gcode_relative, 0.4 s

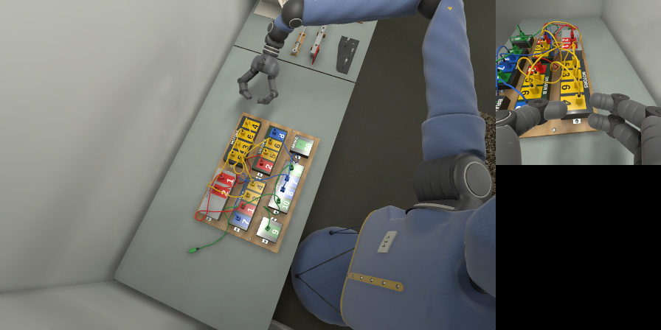R 696 -429 996, 6 79 -62, 99 -12 -5, 28, tips 0 -26 158, 15 24 160, -15 24 160. Base. Camera 434 118 2005, 17 -28 -95, -92 -39 -5

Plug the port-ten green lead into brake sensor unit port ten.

G91 G1 X-0.6 Y11.1 Z42.9 A0.1 B0.1 C2.2 S27.9
